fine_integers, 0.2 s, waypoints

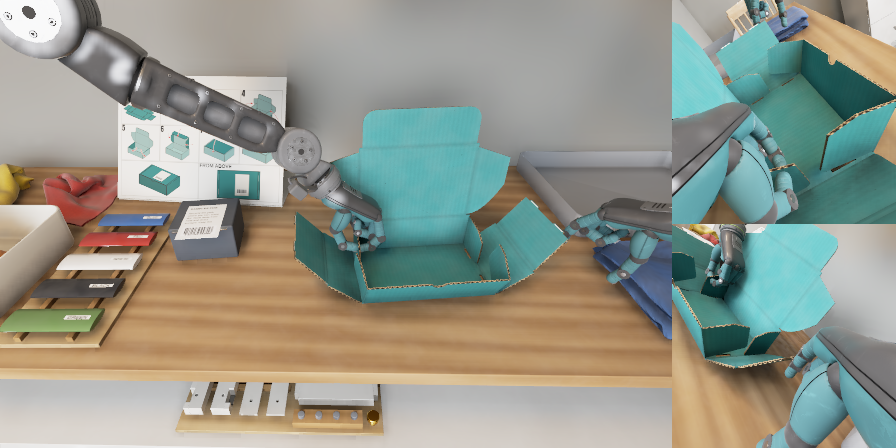R -119 -297 82, 26 18 -95, 78 54 32, 50, tips 15 3 125, 15 91 125, 6 44 75, -10 40 66. L -14 60 37, -8 0 -100, 1 100 0, 0, tips 18 -37 105, 19 -52 107, 6 -45 62, -10 -44 55. Base. Camera -566 145 471, 83 -6 -55, -8 -100 -1
-11912,-29737,8235,13750,26240,4322,4958,1512,278,12460,1463,9119,12526,620,4351,7464,-990,4018,6617,-1360,6037,3713,-106,-30584,31,0,1790,-3744,10533,1942,-5154,10729,649,-4483,6193,-1002,-4352,5539,0,0,0

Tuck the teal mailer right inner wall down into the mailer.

-12151,-26921,8593,14957,24533,5204,4914,1509,282,12463,1477,9124,12528,620,4352,7473,-990,4031,6640,-1288,6328,2831,-144,-30510,-80,20,2020,-5629,9479,2312,-3292,9391,643,-4454,6278,-1000,-4356,5532,2,25,0
